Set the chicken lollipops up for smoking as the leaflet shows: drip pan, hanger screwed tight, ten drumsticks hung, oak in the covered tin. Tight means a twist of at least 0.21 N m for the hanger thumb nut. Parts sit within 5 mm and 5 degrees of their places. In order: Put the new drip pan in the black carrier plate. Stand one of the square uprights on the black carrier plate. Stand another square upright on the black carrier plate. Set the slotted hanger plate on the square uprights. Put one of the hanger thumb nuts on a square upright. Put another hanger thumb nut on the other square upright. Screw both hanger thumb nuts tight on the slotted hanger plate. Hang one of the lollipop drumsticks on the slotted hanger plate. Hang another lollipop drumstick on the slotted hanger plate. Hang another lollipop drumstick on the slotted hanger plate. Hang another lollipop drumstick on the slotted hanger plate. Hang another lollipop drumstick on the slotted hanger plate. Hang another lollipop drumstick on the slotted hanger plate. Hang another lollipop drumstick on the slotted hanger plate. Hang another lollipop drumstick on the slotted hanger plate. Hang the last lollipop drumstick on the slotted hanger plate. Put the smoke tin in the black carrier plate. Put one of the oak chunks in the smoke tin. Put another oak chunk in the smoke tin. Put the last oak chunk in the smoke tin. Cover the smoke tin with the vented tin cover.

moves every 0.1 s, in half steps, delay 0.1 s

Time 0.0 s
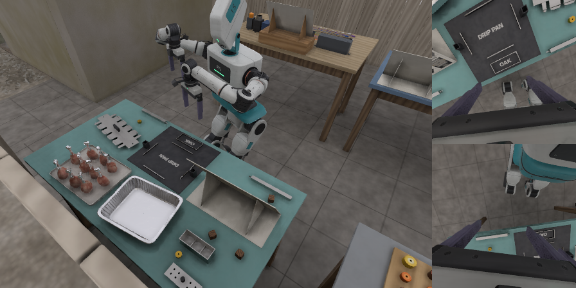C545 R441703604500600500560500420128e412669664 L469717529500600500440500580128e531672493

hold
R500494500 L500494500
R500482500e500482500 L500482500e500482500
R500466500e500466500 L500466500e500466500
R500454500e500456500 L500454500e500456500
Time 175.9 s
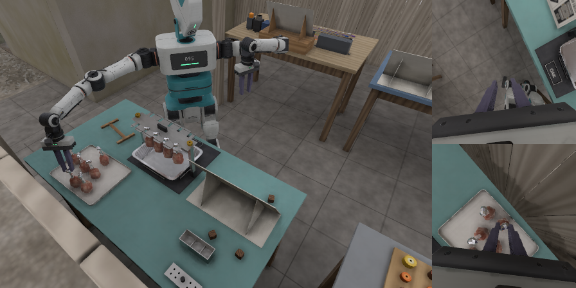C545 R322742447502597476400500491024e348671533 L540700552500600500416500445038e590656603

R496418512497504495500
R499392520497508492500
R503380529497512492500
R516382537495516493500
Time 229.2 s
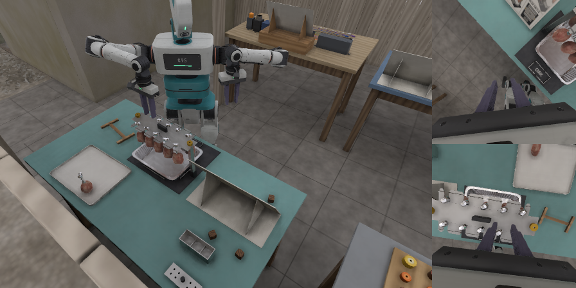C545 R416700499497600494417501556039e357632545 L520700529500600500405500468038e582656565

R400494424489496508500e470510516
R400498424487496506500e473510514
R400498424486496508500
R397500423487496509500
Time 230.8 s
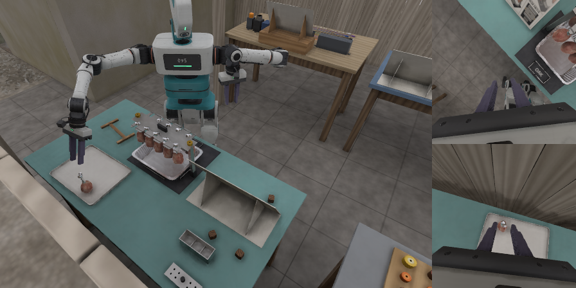C545 R340728443479589460411500546039e345657544 L520700528500600500405500468038e582656565

R501542494497498502500
R503518498
hold
hold
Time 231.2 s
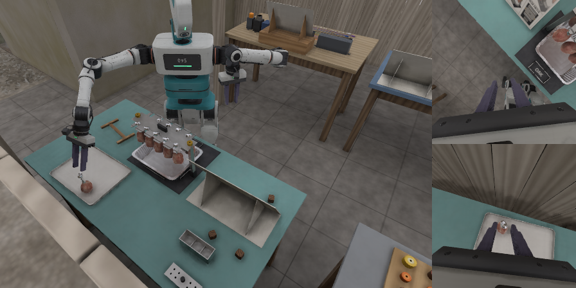C545 R340733442479588458411500545039e345659543 L520700528500600500405500468038e582656565

hold
hold
R496518491
R490536482
R489544481
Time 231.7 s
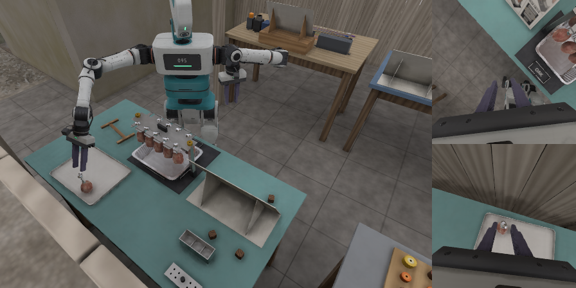C545 R340736441479588458411500545039e347662542 L520700529500600500405500468038e582656565

R491536484
R496520491
hold
hold
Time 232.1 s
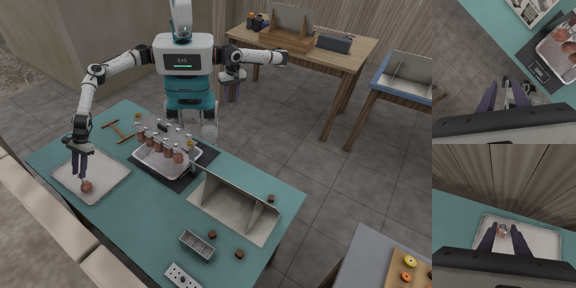C545 R338742438479588458411500545039e350666539 L520700528500600500405500468038e582656565

hold
R498500501499500498480
hold
hold
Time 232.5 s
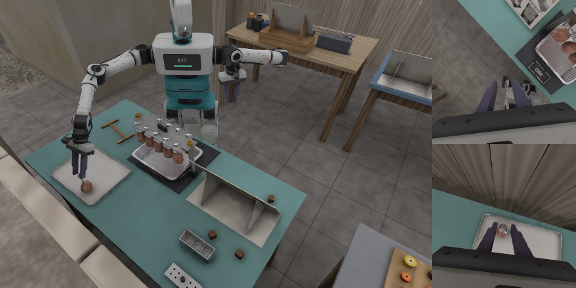C545 R338742438479588458411501545039e349666540 L520700529500600500405500468038e582656565

hold
hold
hold
R502498499
R502484499
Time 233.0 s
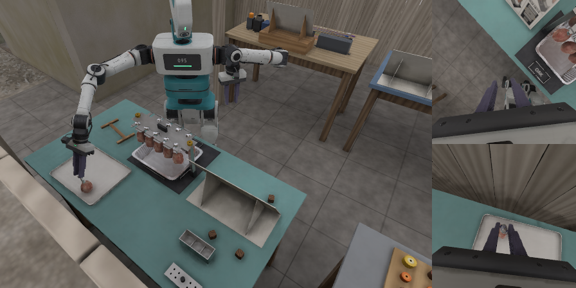C545 R338742438479588458411501545023e349666540 L520700529500600500405500468038e582656565

R500470500
R498464501
R500468500
R500480500
